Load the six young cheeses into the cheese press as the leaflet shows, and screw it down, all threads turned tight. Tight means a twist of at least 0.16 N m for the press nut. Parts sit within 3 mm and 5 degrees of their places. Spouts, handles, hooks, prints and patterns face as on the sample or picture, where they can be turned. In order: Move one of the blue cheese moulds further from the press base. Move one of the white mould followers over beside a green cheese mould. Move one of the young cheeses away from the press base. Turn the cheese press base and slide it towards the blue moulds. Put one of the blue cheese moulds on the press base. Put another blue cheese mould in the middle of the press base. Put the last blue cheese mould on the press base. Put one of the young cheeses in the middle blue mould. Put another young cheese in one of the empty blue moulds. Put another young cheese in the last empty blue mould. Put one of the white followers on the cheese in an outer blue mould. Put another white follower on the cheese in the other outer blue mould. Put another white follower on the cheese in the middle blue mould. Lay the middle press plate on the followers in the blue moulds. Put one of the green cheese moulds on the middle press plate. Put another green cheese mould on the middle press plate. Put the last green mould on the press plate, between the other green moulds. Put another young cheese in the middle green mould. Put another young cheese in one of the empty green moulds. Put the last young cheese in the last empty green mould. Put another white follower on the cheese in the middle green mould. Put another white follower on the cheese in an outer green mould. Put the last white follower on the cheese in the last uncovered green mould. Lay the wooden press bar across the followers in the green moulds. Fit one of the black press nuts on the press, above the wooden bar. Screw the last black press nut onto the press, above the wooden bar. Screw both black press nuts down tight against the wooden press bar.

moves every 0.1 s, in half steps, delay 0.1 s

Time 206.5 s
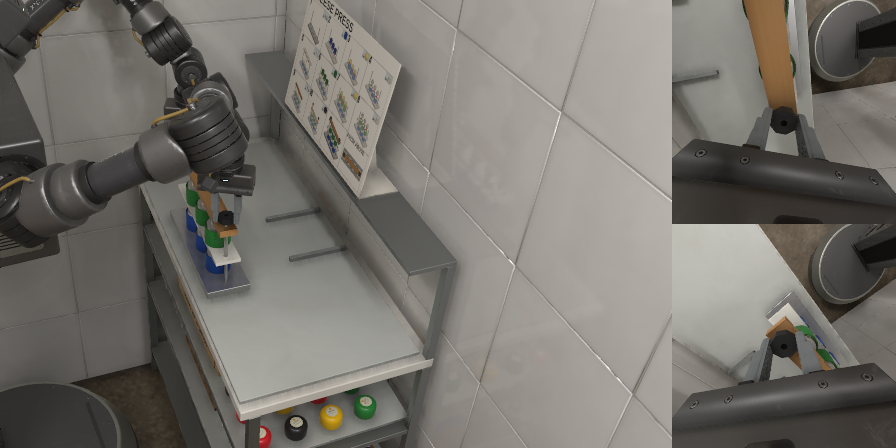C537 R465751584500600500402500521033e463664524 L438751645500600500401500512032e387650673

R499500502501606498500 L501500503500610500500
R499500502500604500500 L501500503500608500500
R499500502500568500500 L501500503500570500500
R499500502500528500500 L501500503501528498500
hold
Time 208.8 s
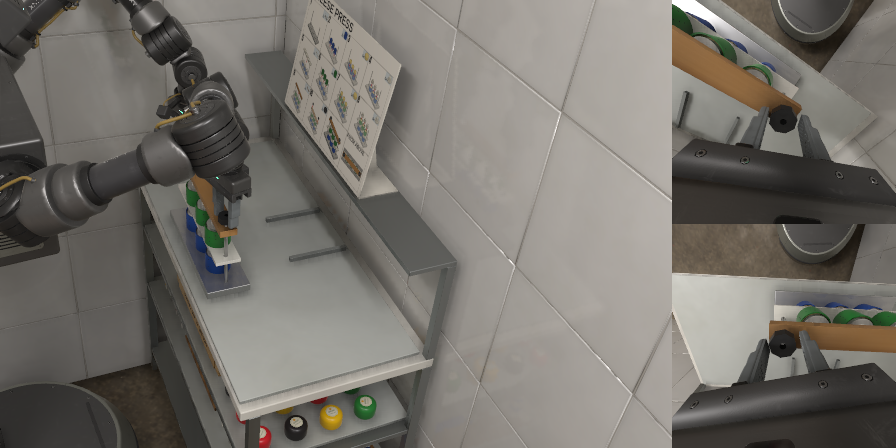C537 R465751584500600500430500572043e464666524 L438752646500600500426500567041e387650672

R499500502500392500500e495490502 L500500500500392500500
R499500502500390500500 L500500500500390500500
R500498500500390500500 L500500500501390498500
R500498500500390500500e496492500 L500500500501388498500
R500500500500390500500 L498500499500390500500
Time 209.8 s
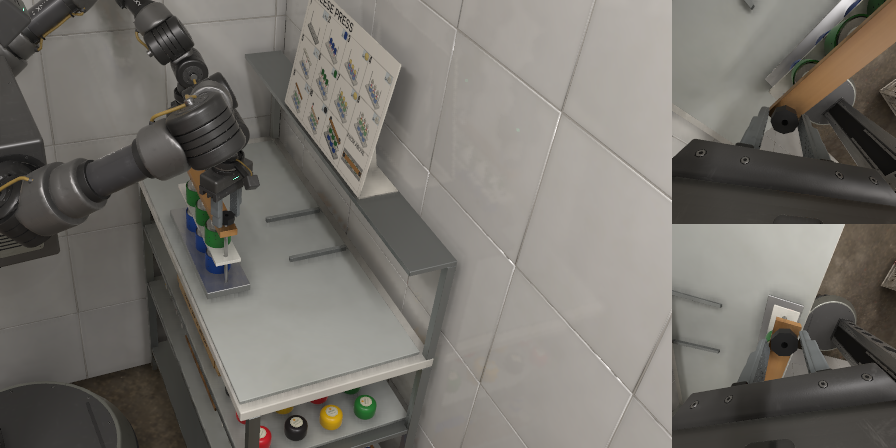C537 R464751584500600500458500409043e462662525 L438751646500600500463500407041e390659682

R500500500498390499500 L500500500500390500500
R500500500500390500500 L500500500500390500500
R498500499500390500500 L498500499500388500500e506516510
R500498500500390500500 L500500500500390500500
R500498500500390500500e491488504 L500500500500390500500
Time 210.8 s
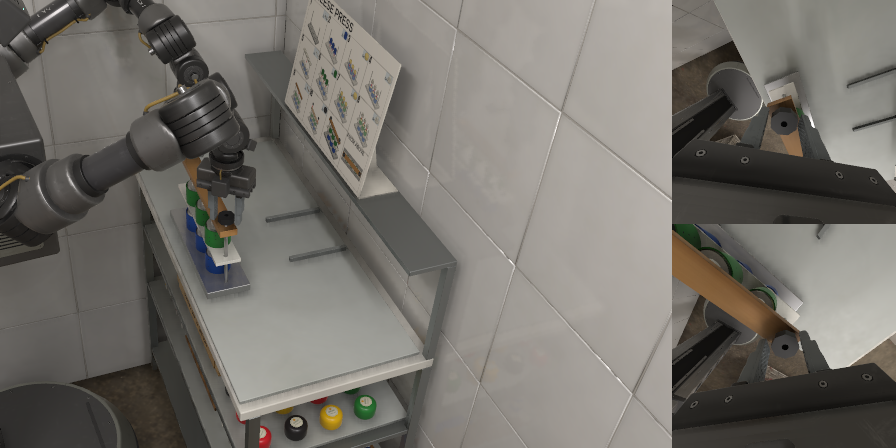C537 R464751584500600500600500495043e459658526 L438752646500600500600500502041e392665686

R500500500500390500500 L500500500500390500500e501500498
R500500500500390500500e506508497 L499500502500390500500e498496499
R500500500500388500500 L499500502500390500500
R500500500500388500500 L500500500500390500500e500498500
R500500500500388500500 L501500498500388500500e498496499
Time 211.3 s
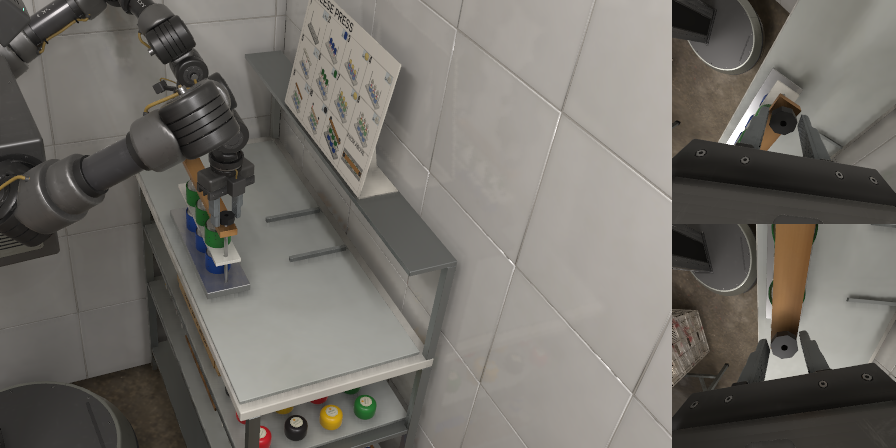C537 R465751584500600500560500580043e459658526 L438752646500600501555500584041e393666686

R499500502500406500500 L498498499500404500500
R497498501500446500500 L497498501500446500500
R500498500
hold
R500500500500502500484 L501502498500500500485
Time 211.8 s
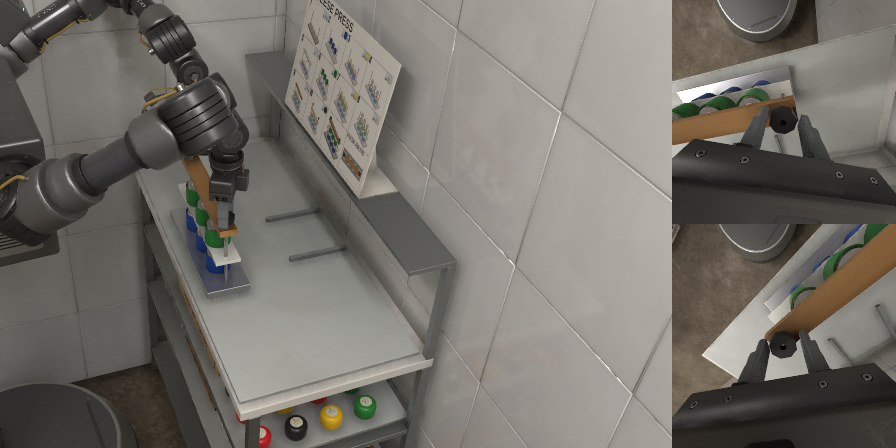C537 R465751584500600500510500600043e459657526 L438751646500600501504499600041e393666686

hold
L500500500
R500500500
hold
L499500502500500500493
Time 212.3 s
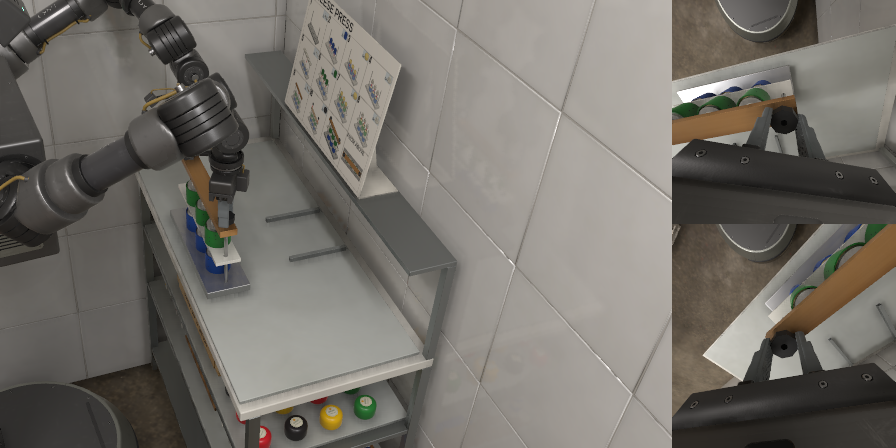C537 R464751584500600500510500599033e459657526 L438752646500600501504499600033e393666686

R499500502500516500493 L499500502500518500504
R499500502500556500504 L499500502500560500500e492484494
R499500502500592500500 L499500502500596500500
R499500502500606500500e505506498 L499500502500610500500
R499500502500600500500 L499500502500604500500
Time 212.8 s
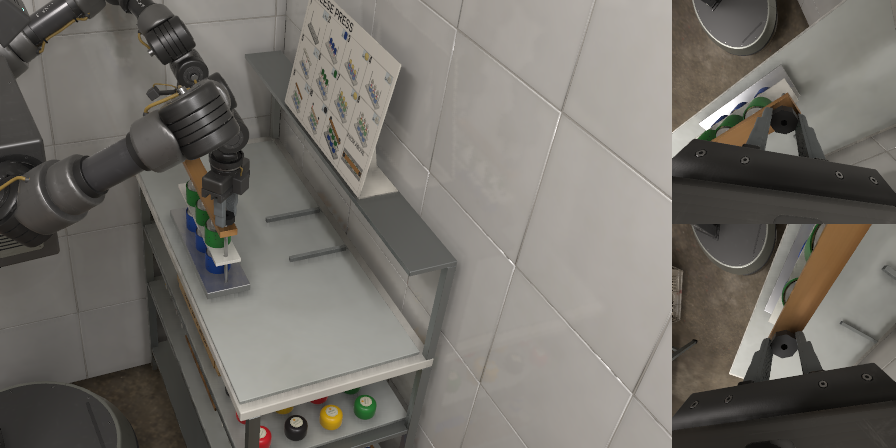C537 R465751584500600500560500580033e460658526 L438752646500600500557500582032e392663684

R499500502500574500500 L499500502500576500500
R500500500500550500500 L499500502500552500500
R500500500500538500500 L499500502500540500500
R500500500500536500500 L499500502500538500500e496488491
R500500500500536500500 L499500502500536500500
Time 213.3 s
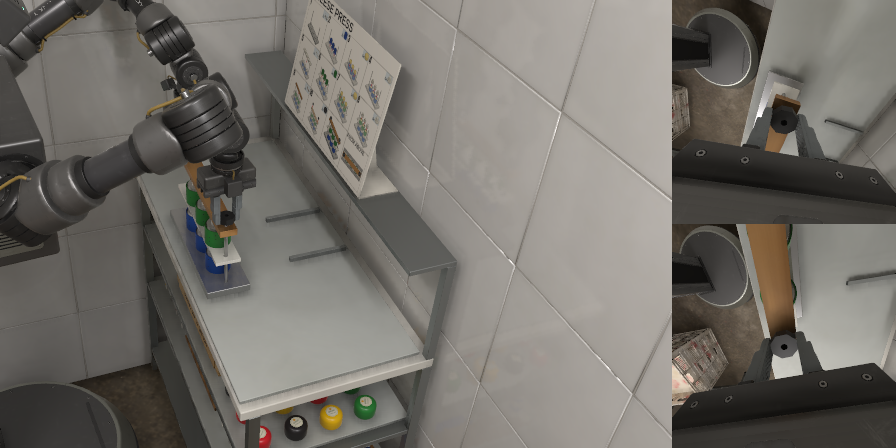C537 R465751584500600500591500542033e461660526 L438752646500600500590500544032e391660683

R500500500500548500500e498500499 L499500502500548500500
R500500500500574500500 L499500502500578500500
R497500501500586500500 L499500502500590500500
R497500501500572500500 L499500502502574501500
R497500501500548500500 L499500502502550501500
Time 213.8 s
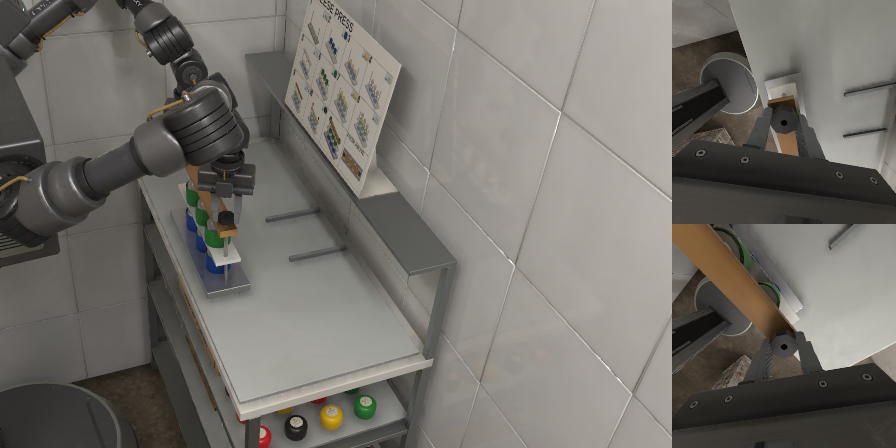C537 R465751584500600500599500485033e461661525 L438752646500600500599500486033e389658681

R497500501500538500500 L499500502500540500500e497488489
R497500501500536500500 L499500502500538500500
R497500501500536500500e499498502 L499500502500536500500
R497500501500548500500 L499500502500548500500
R497500501500574500500 L499500502502576501500
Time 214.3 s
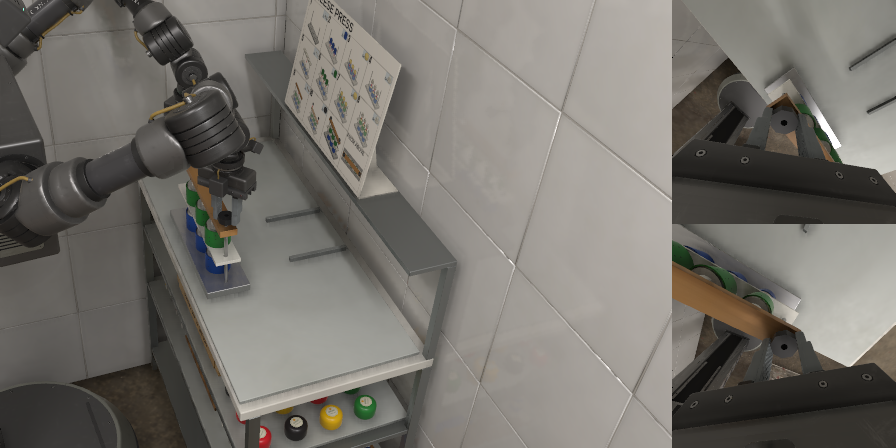C537 R465751584500600500587500451033e462661525 L438752646500600500587500451032e389655679

R497502501500596500500 L499500502502602501500
R497502501500608500500e503504499 L499500502500612500500e493480478
R496502500500610500500 L499500502500614500500
R496502500500610500500 L499500502502614501500
R495502502500610500500 L499500502501614498500e498492487
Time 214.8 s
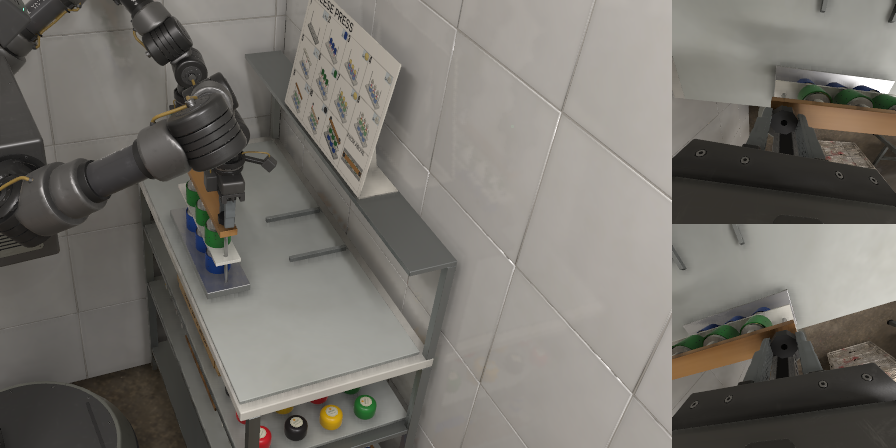C537 R465751584500600500514500401033e463663525 L438752646500600500510500401032e387651674

R495502502500612500500 L499500502501616498500
R496502503500610500500e503506499 L499500502501614498500e501502498
R496502503500608500500 L499500502501614498500
R496502503500610500500 L499500502500614500500e503504504
R496502503502610501500 L499500502500614500500
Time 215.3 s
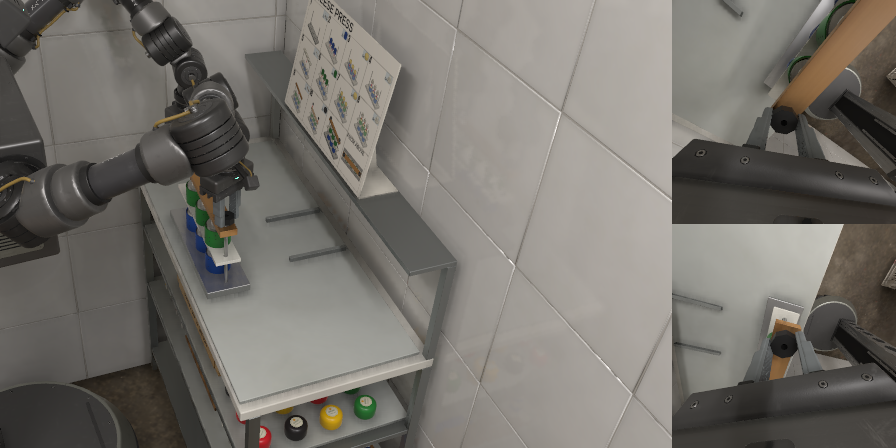C537 R465751584500600500425500434033e464665524 L438752646500600500421500439032e387651673

R495502504500610500500e495490502 L500500500500616500500e500500500
R495502504500610500500e491484504 L500500500501614498500e501500498
R497502505500610500500 L499500502500614500500e501502503
R497502505500610500500 L499500502500614500500e500498500
R498502504503610499500 L499500502500616500500
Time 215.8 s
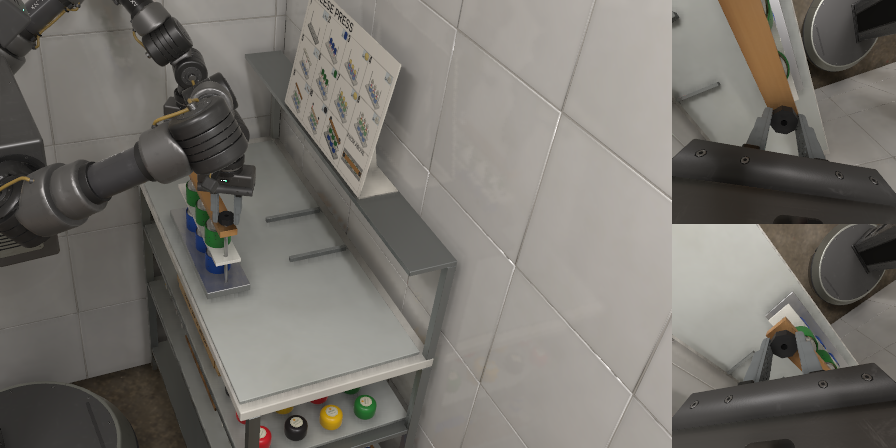C537 R465751583500600499403500525033e463664525 L438752646500600500406500535032e387651673

R498502504501612498500 L500500500500616500500
R498502504500594500500e502504501 L499500502500598500500
R500502504500554500500 L499500502500556500500
hold
hold
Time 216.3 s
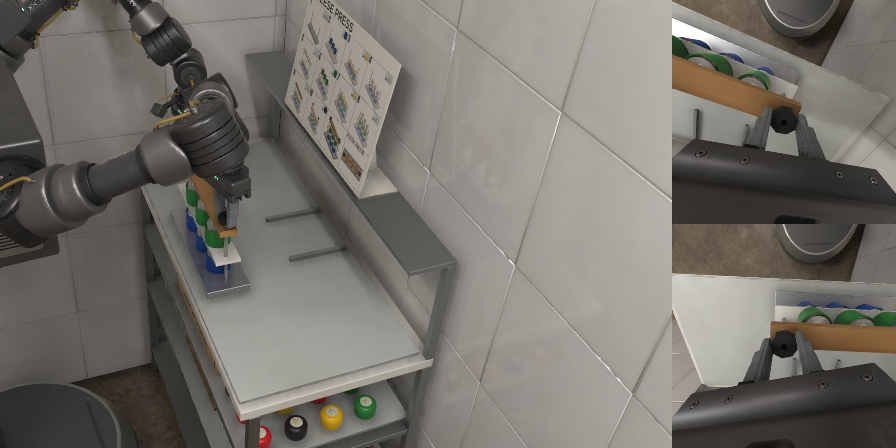C537 R465752584500600500437500578033e464665525 L438752646500600500448499585032e386649670

R499500502500500500500
hold
hold
hold
R499500502500500500510 L499500502500500500510
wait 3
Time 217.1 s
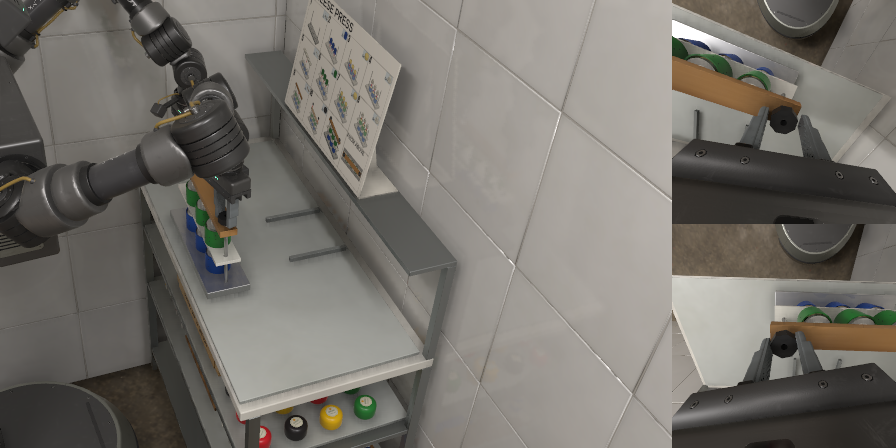C537 R464752584500600500438500578043e464665525 L438752646500600500448499585042e386649670

R500500500500498500500
R500500500500472500500 L501498498500472500500
R500500500500430500500 L501498498500430500500
R499500502500400500500 L500500500500400500500
R499500502500390500500e495490502 L499502502500390500500
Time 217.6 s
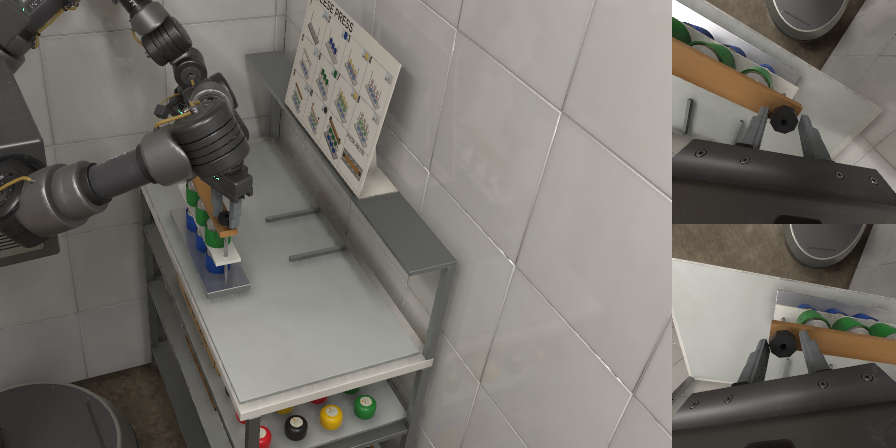C537 R464752584500600500416500555043e464665525 L438752646500600500424499565042e387650672

R500500500500388500500 L499500502500388500500
R500500500500390500500 L500500500500390500500
R500500500500390500500e495492502 L500500500501392498500e505514516
R500500500500390500500 L500500500500390500500
R500500500500390500500 L498500499500388500500
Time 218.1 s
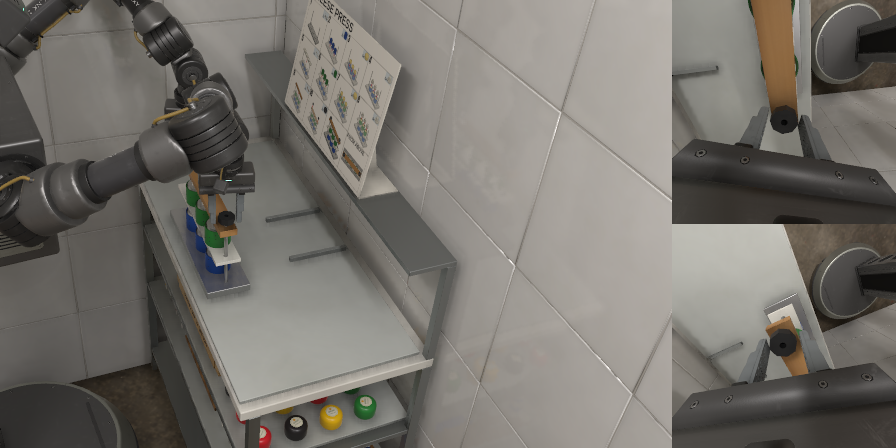C537 R465752584500600500408500461043e463663525 L438752646500600501403500474042e389655678

R499500502500388500500e495490502 L500500500500388500500
R500500500500388500500 L500500500500390500500
R500498500500388500500 L500500500500390500500
R498500499500390500500e493490501 L498500499500390500500e505516512
R500500500501392498500 L500500500500390500500
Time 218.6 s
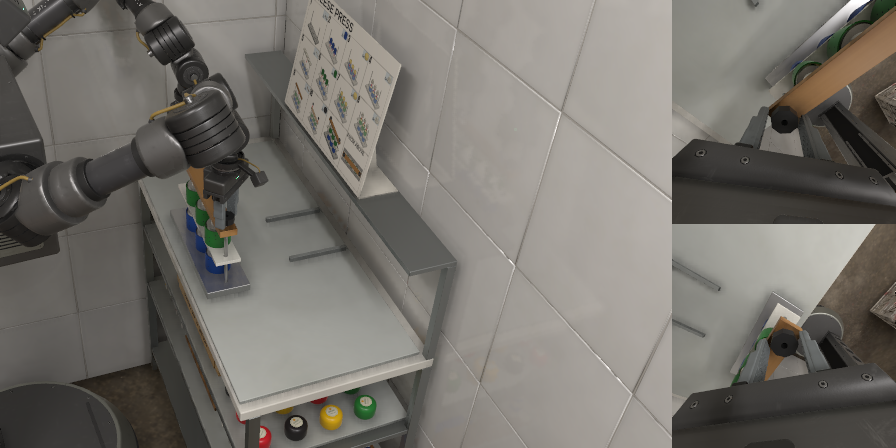C537 R465752584500600500482500402043e461661525 L438752646500600500469500405042e391660682

R500500500501390498500 L500500500500390500500
R500498500500388500500 L500500500500390500500
R500500500498390499500e493488505 L500500500500390500500
R500500500500390500500 L500500500500388500500
R500500500500390500500 L497500501500390500500e506514505
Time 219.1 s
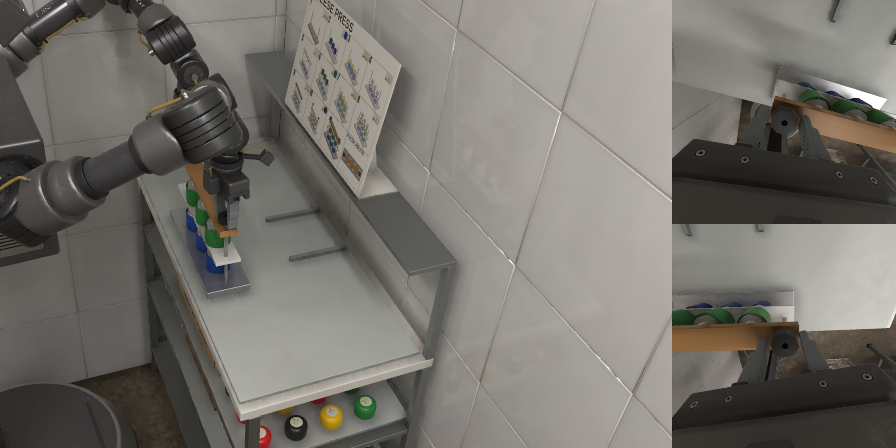C537 R465752584501600500571499430043e460659526 L438752646500600500562500421042e392665686

R500500500500390500500 L498500499500390500500e499498497
R500500500500390500500 L500500500500390500500
R498498499500390500500 L500500500500390500500e503502499
R500498500500390500500e504504497 L500500500500390500500e500494496
R500500500500390500500 L500500500500390500500
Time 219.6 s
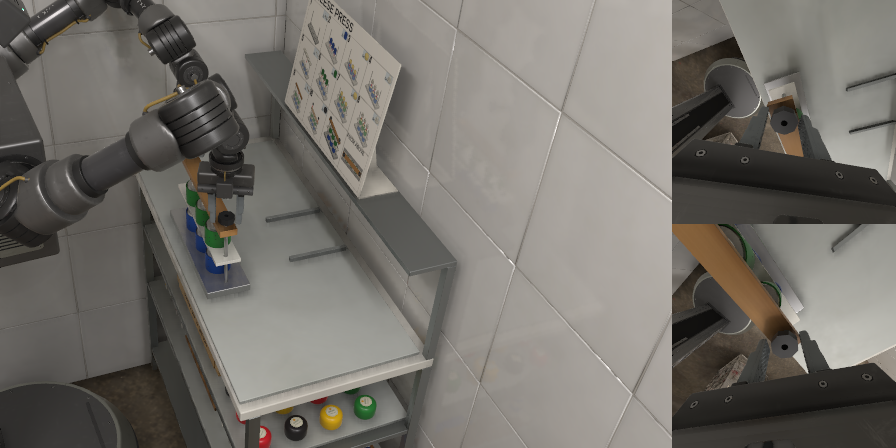C537 R465752584500600500598500520043e459658526 L438752646500600500600500508042e392665686

R500502500500390500500 L500500500500390500500e501500498
R500500500500388500500 L500500500499388502500e499496497
R500498500498388499500 L498500499500390500500
R498498499500390500500 L498500499500390500500e498498499
R498500499500418500500 L500500500500416500500
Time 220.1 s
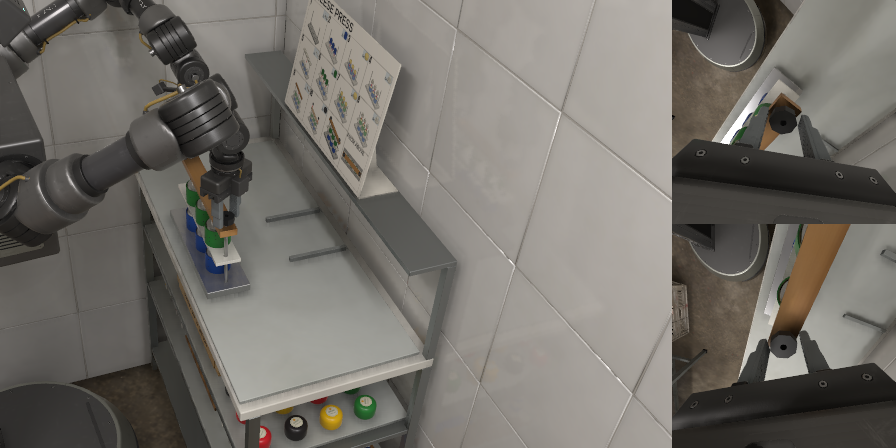C537 R465752584501600500537500593043e459657526 L438752646500600501549499587042e393666685

R500500500500460500500 L500498500500460500500
Le497496501
R500500500500500500484 L499500502500500500484
hold
hold
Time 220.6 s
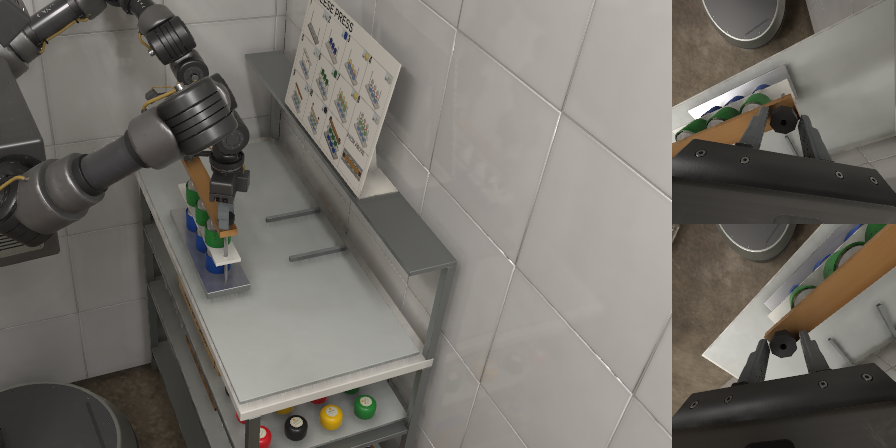C537 R465752584500600500510500599039e458657526 L438752646500600500523500597035e392665685

hold
hold
R499500502500526500493 L500500500500528500493
R499500502500570500504 L500500500500570500504
R499500502500600500500 L500500500500600500500e492480489
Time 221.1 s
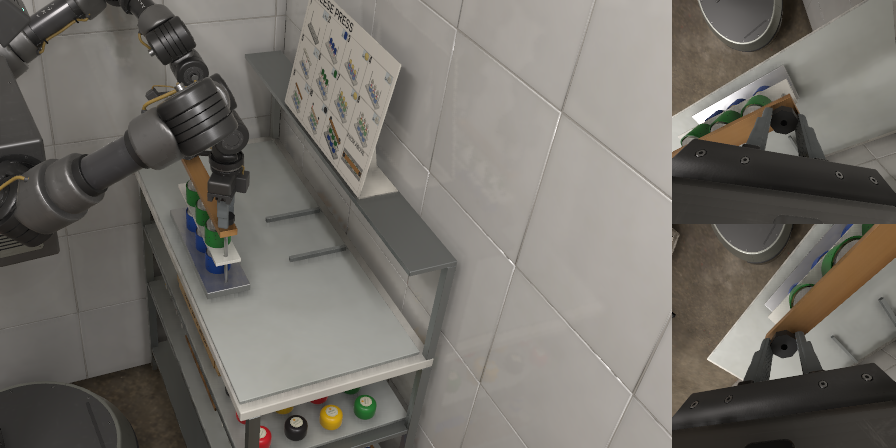C537 R465752584500600500531500595033e459657526 L438752646500600500544500590032e392664685

R499500502500610500500 L500500500500610500500
R499500502500610500500e503504499 L500500500500610500500
R499500502500612500500 L500500500500612500500
R499500502500610500500 L500500500500612500500e492478485
R499500502500610500500 L500500500500612500500
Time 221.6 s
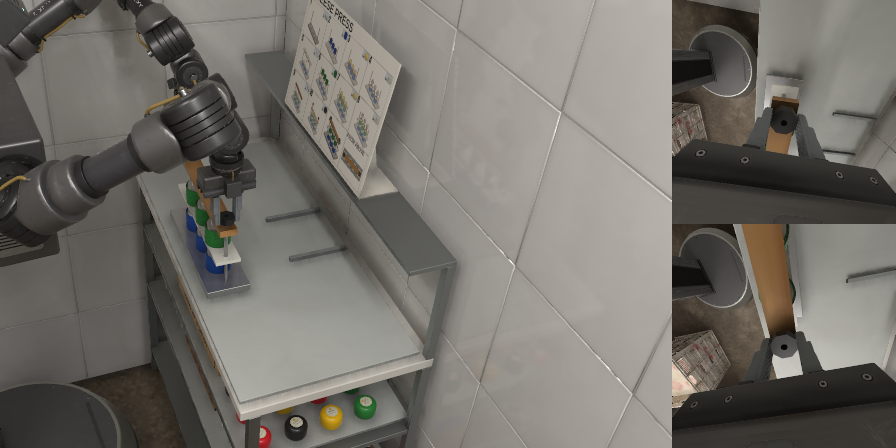C537 R465752584500600500596500527033e460659526 L438752646500600500599500514032e390659681

R497500501500612500500 L500500500500612500500
R497500501500610500500e502506496 L500500500500610500500e491480482
R497500501500594500500 L499500502500594500500
R497500501500564500500 L499500502500564500500
R497500501500544500500 L499500502500544500500
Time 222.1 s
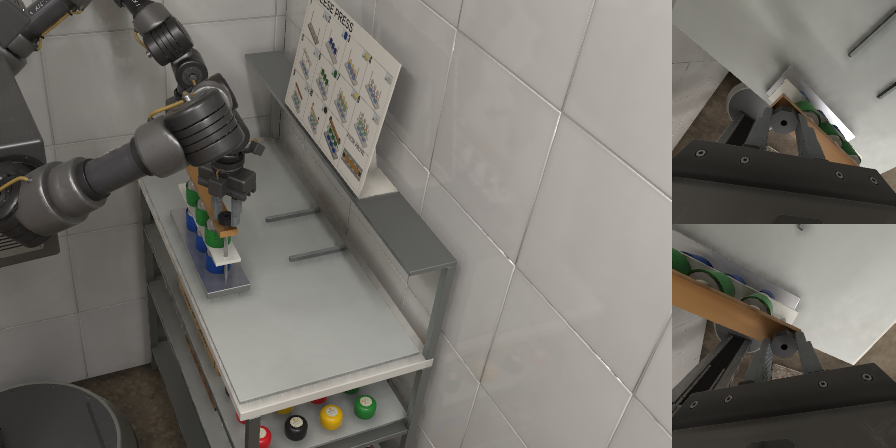C537 R465752584500600500584500446033e461661526 L438752646500600500576500435032e388655678

R497500501500536500500 L499500502500536500500
R497500501500536500500 L499500502500536500500
R497500501500536500500 L499500502500536500500
R497500501500554500500e501500498 L499500502500554500500
R497500501501582498500 L499500502500582500500
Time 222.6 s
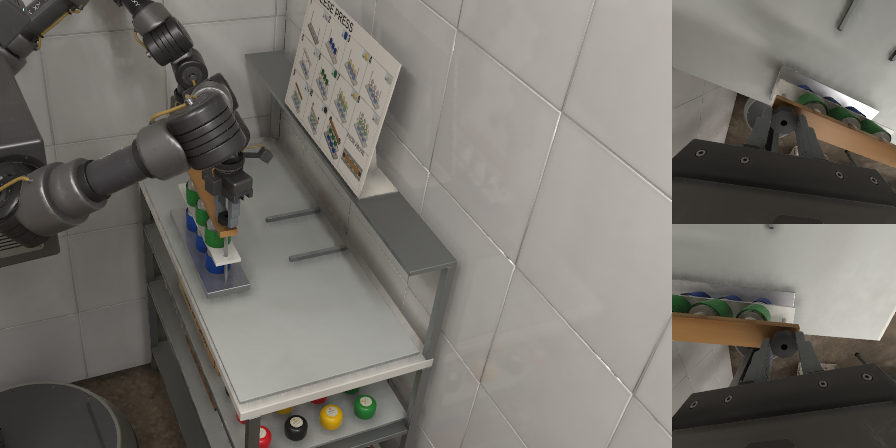C537 R465752584500600500559500419033e462662525 L438752646500600500547500412032e388653676

R497500501501602498500 L499500502500602500500e492480476
R497500501500610500500 L499500502500610500500e496490487
R496500503500594500500 L499500502501594498500
R496500503500564500500 L499500502500564500500
R496500503502544501500 L499500502500544500500
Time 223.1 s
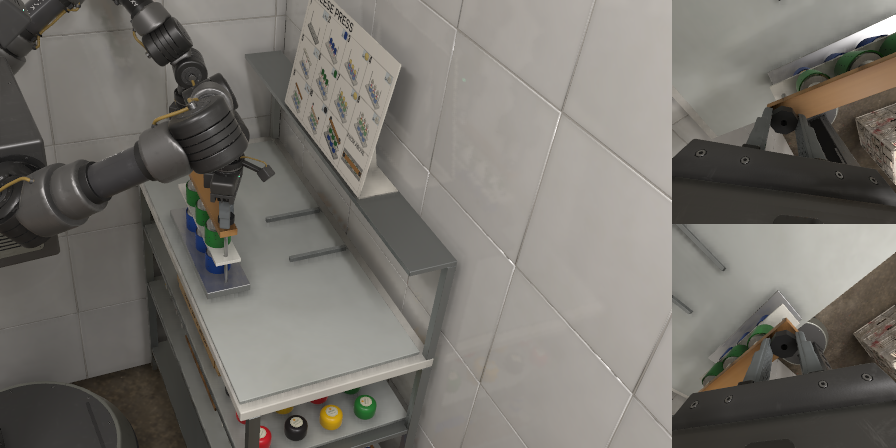C537 R465752584501600500483500402033e463664525 L438752646500600500469500405032e387651673

R496500503500536500500e500498500 L499500502501538498500
R496500503500536500500 L499500502501536498500e502500501
R496500503502536501500 L499500502500536500500e503508511
R496500503502554501500 L499500502500554500500
R496500503502582501500 L499500502500582500500e500500500
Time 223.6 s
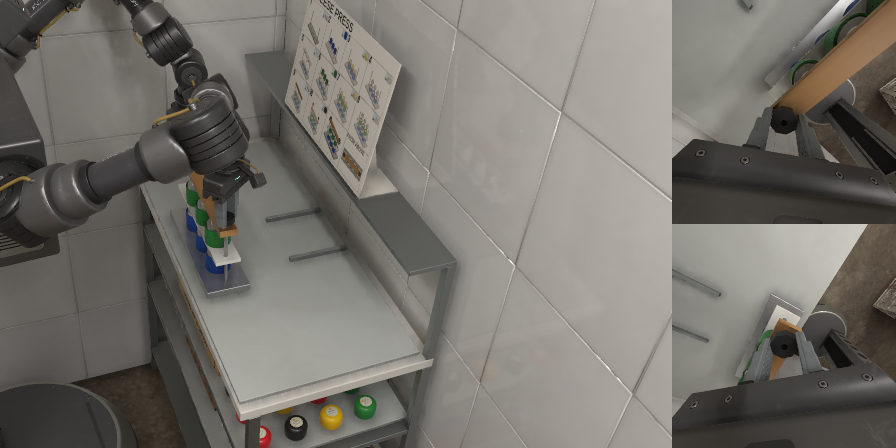C537 R465752584500600499448500415033e463664525 L438752646500600500436500423032e387651673

R496500503502602501500 L499500502500602500500e500500500
R496500503500608500500 L499500502500610500500
R496500503502610501500e504506497 L499500502501612498500e500500500
R498500504503610499500e494490499 L499500502500612500500
R498500504501612498500e492486503 L499500502500612500500e502504505
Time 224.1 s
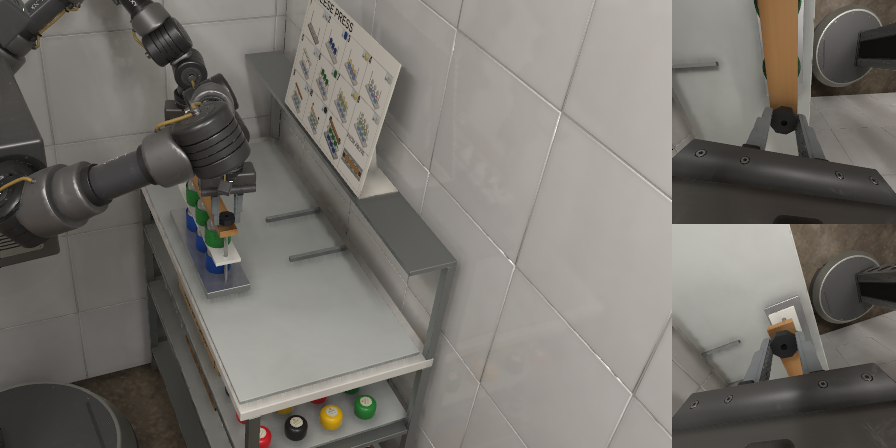C537 R465752584500600500400500492033e464665525 L438752646500600500400500507032e387651673

R498500504500610500500 L499500502500610500500
R498500504500610500500e503504499 L499500502500610500500
R498500504501610498500 L499500502500612500500
R498500504501584498500 L499500502500584500500
R498500504501542498500 L499500502500542500500
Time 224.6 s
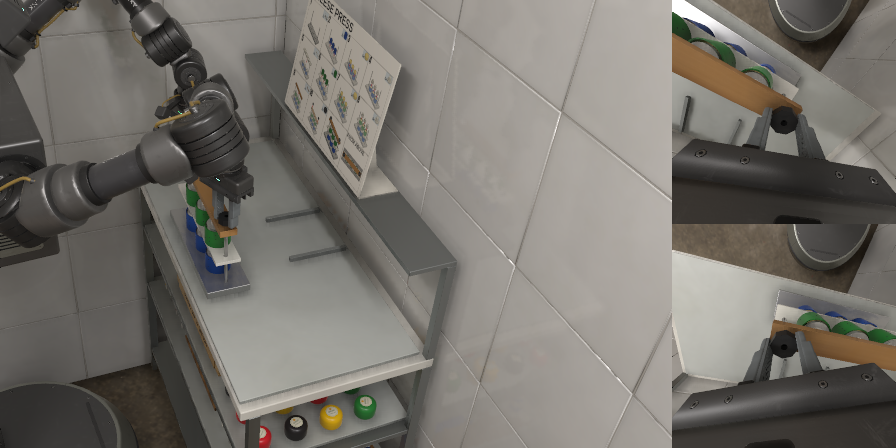C537 R465752584500600500433500574033e464666525 L438752646500600500445500584032e386649670

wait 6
L498500504
hold
hold
R498500504500498500510 L498500504500500500510
hold
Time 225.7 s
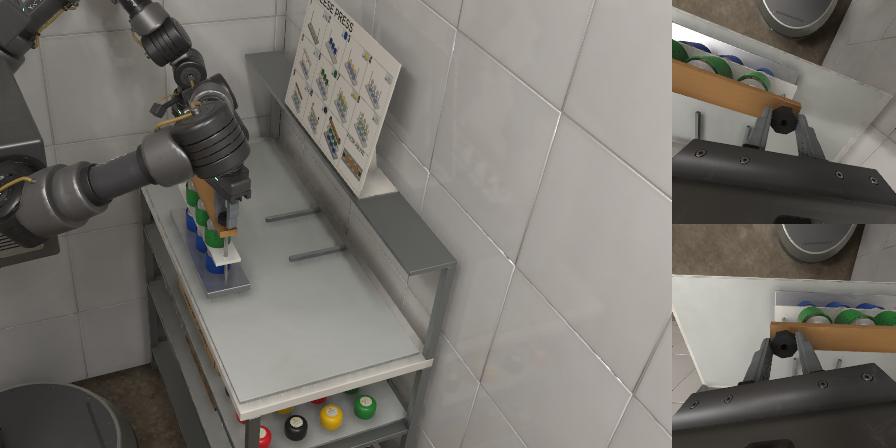C537 R465752584500600500437500578033e464666525 L438752646500600500450500586032e386649670

hold
L499500502
R501500498500490500500 L500500500500490500500
R501500498500452500500e496492498 L501500498500452500500
R500500500500414500500 L501500498500414500500
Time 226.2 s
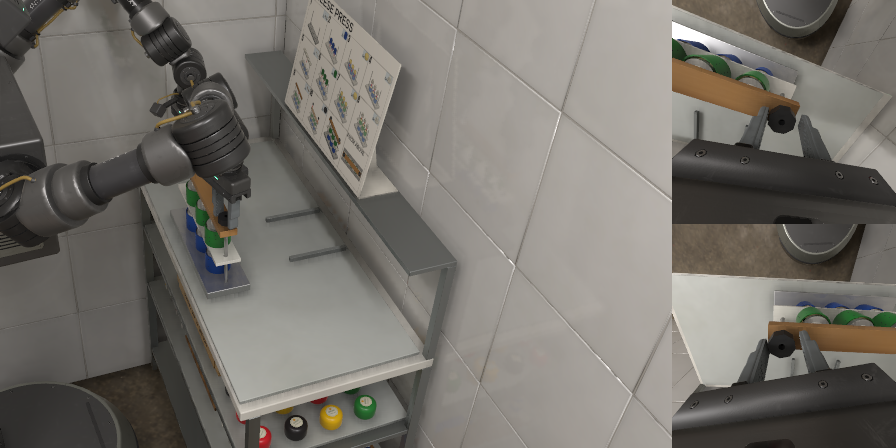C537 R464752584500600500432500574043e464665525 L437752646500600500444500583042e386649671

R500500500500394500500 L500500500500392500500
R499500502500392500500e494492499 L499500502500390500500
R500500500500388500500 L499500502500388500500
R500498500500388500500 L500500500500390500500e504514518
R500498500500388500500 L500500500500390500500
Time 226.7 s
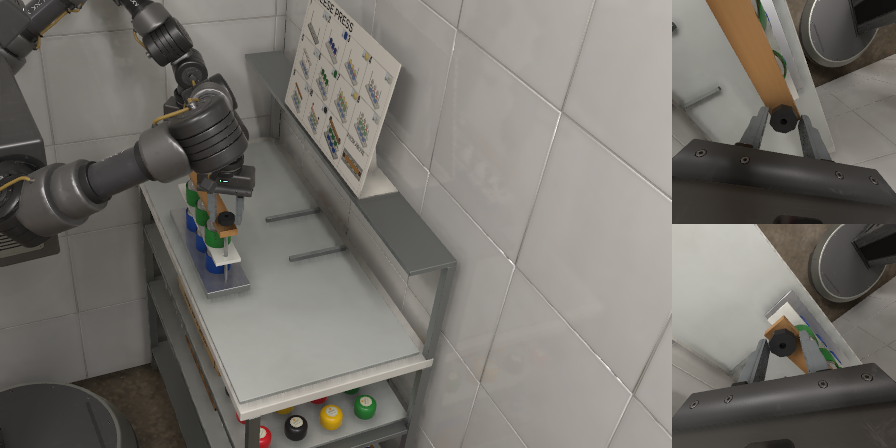C537 R464752584500600500401500489043e463664525 L438752646500600500400500504042e388654676

R500500500500390500500e495488502 L500500500500390500500
R500500500500390500500 L500500500500390500500
R500500500500388500500 L500500500500388500500
R499500502500390500500e494492503 L500500500500390500500
R500500500500390500500 L498500499500390500500
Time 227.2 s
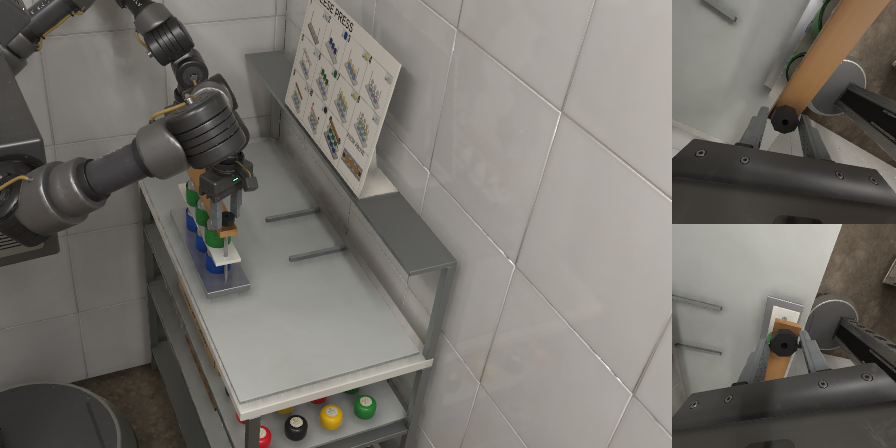C537 R465752584500600500454500411043e462661525 L438752646500600500441500419042e390659681

R498500499498390499500 L498500499500390500500e506514510
R498498499501390498500 L500500500500390500500
R500498500500390500500e493490501 L500500500500390500500
R501500498500390500500 L500500500500390500500
R500500500500390500500 L500500500502388501500
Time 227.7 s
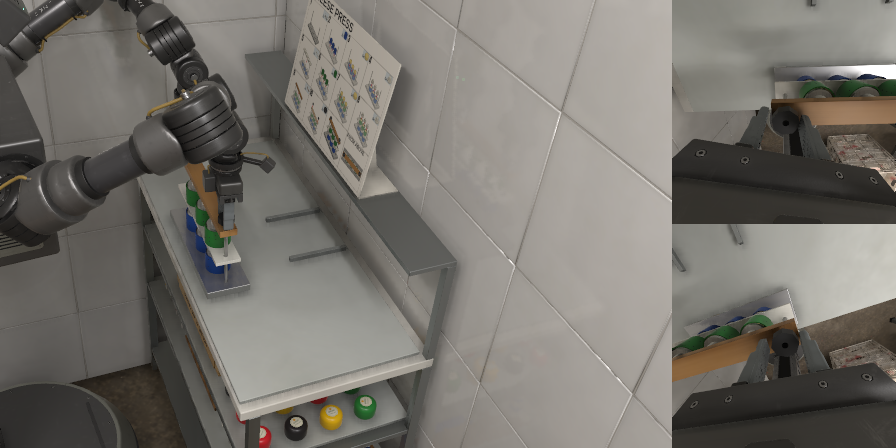C537 R465752584500600500548500412043e460659526 L438752646500600500534500406042e391663685

R499500502500388500500e495490502 L500500500500388500500
R500500500500388500500 L498500499500390500500e505514507
R500500500500390500500 L500500500500390500500e499496497
R500500500500390500500e503504499 L500500500500390500500
R500500500500390500500 L498498499500390500500e500500500
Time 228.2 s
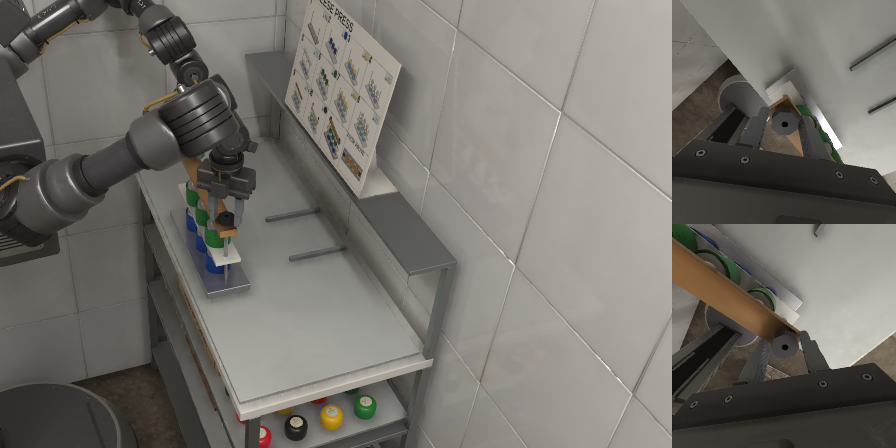C537 R464752584500600500600500491043e459658526 L438752646500600500597500476042e392666686

R500500500500390500500e504506497 L500500500500390500500e499498497
R500498500500390500500 L500500500500390500500
R498500499500390500500 L500500500500390500500e501498498
R500500500500390500500 L500500500500390500500e499496497
R500500500500388500500 L500500500500388500500
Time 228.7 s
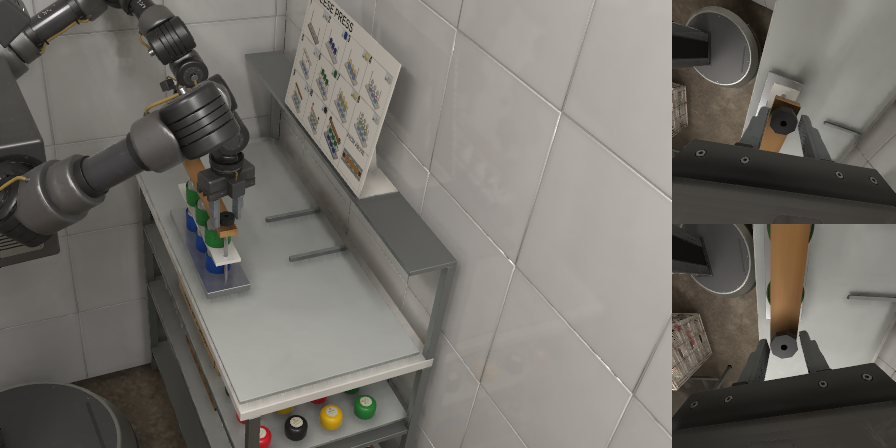C537 R464752584500600500563500578043e459658526 L438752646500600500574500568042e392665685

R500500500500400500500 L498500499500400500500e500506504
R500500500500438500500 L499500502500438500500
R500500500500476500500 L500500500500476500500
hold
R500498500500500500484 L500500500500500500484
